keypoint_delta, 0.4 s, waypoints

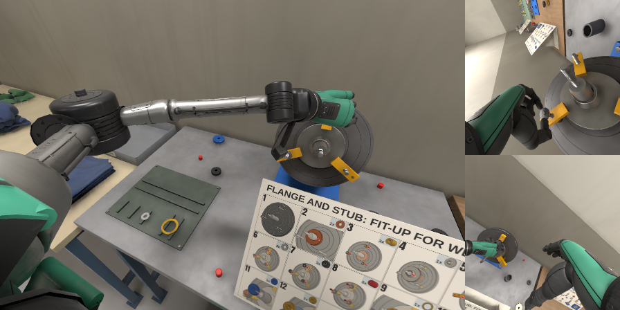R 336 -29 266, 0 100 0, 43 0 90, 96, tips 15 -12 123, 21 106 124, 4 106 125, -13 107 122, -28 104 102. L 251 256 459, 38 37 85, -91 -1 41, 10, tips 18 -29 107, 18 -63 108, 6 -44 65, -10 -42 58, -21 -41 53. Base. Head 26 39. Camera 565, -1 65 76, 100 1 0

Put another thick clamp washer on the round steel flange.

R500500500 L505506512510501496491501504t500497498i501505497m500500499r500500500l500500500
